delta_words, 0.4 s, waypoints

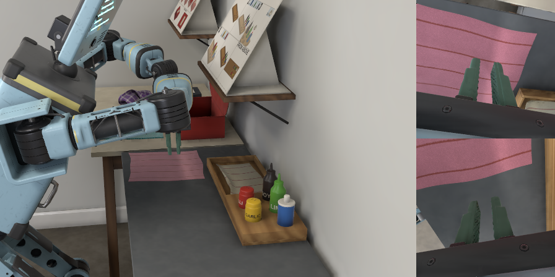R -103 686 1698, 4 100 1, 99 -4 13, 17. L -133 686 1917, 6 100 1, 99 -6 13, 17. Base. Camera 798, 0 35 93, 100 -1 0

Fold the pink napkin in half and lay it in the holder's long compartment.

R left 26 up 1 away 26 cw 1 tipleft 3 L left 23 away 26 tipnear 1 cw 1 tipleft 4 B500500500
